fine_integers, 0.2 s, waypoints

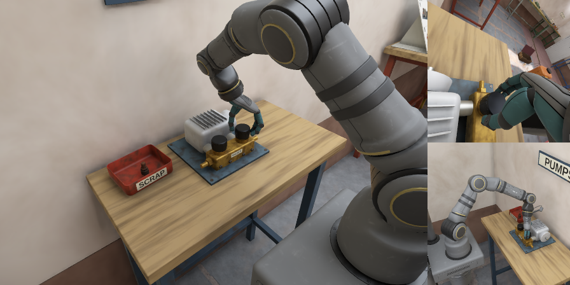R 469 -71 906, 9 11 -99, -63 -76 -15, 45, tips 13 11 104, 17 68 105, 3 68 105. Base. Camera 15 385 1325, 64 -50 -59, -62 -78 -1
46903,-7130,90613,-28267,10109,-758,4458,1319,1083,10441,1749,6812,10545,276,6789,10545,0,0,0

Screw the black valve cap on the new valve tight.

46862,-7129,90685,-29940,746,-69,4469,1268,1054,10440,1743,6775,10547,360,6754,10545,-5,2,1
